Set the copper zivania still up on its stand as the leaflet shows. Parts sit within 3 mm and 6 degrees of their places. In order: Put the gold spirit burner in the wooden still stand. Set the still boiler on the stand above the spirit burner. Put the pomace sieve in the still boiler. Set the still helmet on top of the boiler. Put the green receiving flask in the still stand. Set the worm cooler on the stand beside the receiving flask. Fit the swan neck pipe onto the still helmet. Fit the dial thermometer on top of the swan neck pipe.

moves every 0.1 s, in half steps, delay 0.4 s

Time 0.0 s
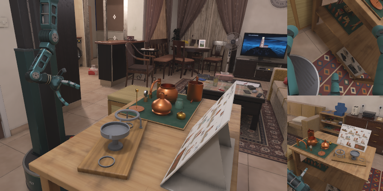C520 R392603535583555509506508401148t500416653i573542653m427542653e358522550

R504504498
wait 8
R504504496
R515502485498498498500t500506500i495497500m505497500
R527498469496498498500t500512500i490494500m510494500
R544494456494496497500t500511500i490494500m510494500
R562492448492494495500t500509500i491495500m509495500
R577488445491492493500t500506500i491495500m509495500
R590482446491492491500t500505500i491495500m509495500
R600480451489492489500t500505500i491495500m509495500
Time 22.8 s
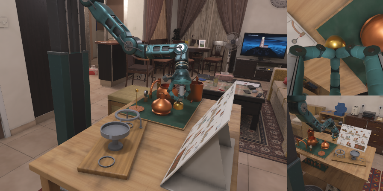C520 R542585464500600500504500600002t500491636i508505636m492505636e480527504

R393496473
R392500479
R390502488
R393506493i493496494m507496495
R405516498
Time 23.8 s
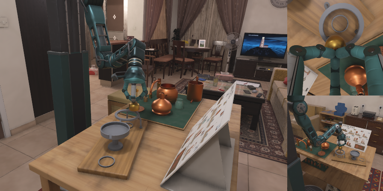C520 R486583448500600500504500600002t500491636i508505636m492505636e442548509

R500504498
hold
hold
hold
R502504496
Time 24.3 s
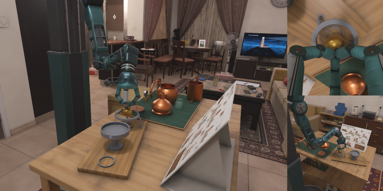C520 R483588448500600500504500600002t500491636i508505636m492505636e440549510

hold
hold
hold
R500516496500500502500
R502532496
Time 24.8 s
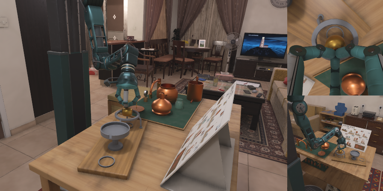C520 R483588448500600500505500600002t500491636i508505636m492505636e440549510

R502548498500500502500
R500554498
R498548498
R500536498
R500520496
hold
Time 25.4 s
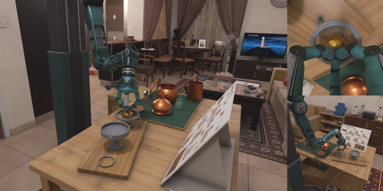C520 R483595448499600500505500600002t500491636i508505636m492505636e440549511

hold
R500502498
hold
R498506498
R498510498
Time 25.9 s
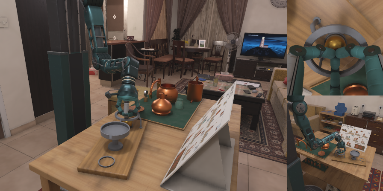C520 R483601448499600499505501600002t500491636i508505636m492505636e440550512

hold
hold
hold
Rt500502499i496498497m504498497
Rt500499500i499500500m501500500
Ri501500500m499501500
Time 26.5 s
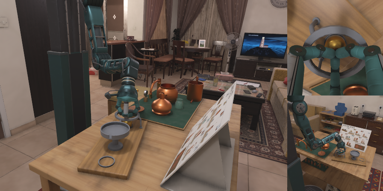C520 R483602448499600499505501600002t500491636i508505636m492505636e439550512

Rt500498500i502501500m498501500
Rt500497500i503502500m497502500
Rt500497500i504502500m496502500
Rt500495500i505503500m495503500
Ri505503501m495503501
Rt500495501m495503502
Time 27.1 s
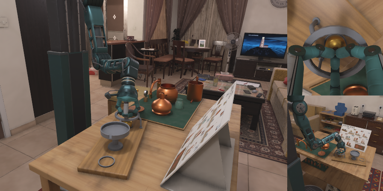C520 R483602448499600499505501600004t500490636i509505636m491505636e439550512

Ri505503502
R500506498t500496502m495503503
R500502498t500495503i505503503
R500496498i505503503m494503503
R500486498
R500472498m496502502
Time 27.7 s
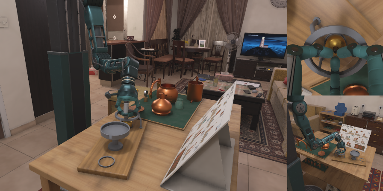C520 R483601448499600499505501600009t500487635i511507635m489506635e439550512

R500456498t500501499i499500500m501500500
R500450498t500503499i497498499m503498499
R500452496
R498460496
R498472496
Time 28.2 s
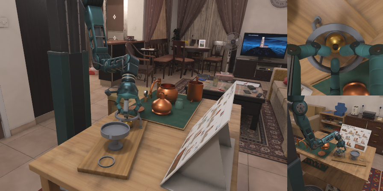C520 R483596448499600499505501600020t500482637i516509638m484509638e440549511

R500486496
hold
R500502498
hold
hold
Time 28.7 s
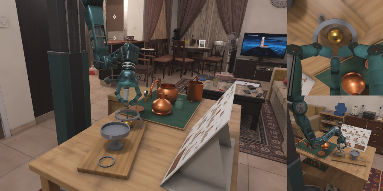C520 R483585448499600499505501600014t500485637i513508637m487508637e441549509

R513504507t500494500i505503500m495503500
R528502518498498500500t500488500i510506500m491505500
R545500532494492497500t500484502i514508500m486508500
R554500543489486493500t500484505i516509507m484509507
R550498546483484487500t500484513i513507512m487508512
R540500543476482482500t500484513i513507513m487507513
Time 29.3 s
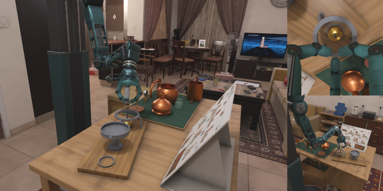C520 R486584450499600499504501600023t500480637i517510636m483510637e442549510

R531500537474484478500t500484509i516509509m484509509
R527500536476484476500t500483504i517510505m483510505
R525500532476484474500t500482501i518510502m482510502
R523502532477486472500t500481500i517510500m483510500
R521502532477486472500t500480500i517510500m484510500
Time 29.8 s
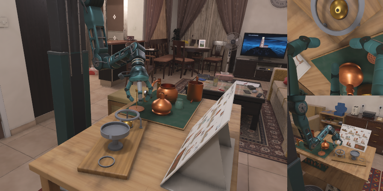C520 R498583461512597482491520598074t500454651i539522650m461522651e436552521

R521502532477484472500t500484500i515508500m485509500
R523502536480484474500t500490500
R526502542482482474500t500495500
R531500556486476475500
R538496569490472479500
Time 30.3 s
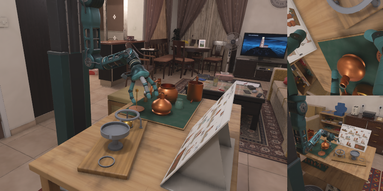C520 R506582471539585465486544589135t500424653i566538653m435538653e420553531

R543494581493468489500
R544494587498466496500
R542492593500466502500
R540492593501466506500
R536492587499468514500
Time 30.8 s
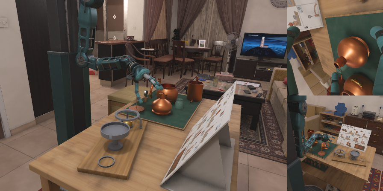C520 R516580488562571466477558578145t500419653i570540653m430541653e409551533

R531494580498474524500
R526494568497480530500
R522494562495482533500
R517494561491482535500
R514494563489482533500
